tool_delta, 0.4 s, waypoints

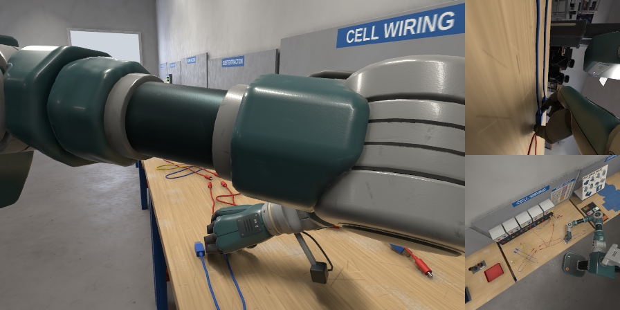R -20 328 539, -36 60 71, -90 -1 -44, 12, tips 13 28 124, 15 66 125, 6 43 74, -10 40 66, -21 39 60. Base. Camera 339, 0 25 97, 100 -1 0

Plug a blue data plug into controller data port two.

R501499494510501506501t505499500i500500500m500500500r500500500l500500500 B500500500
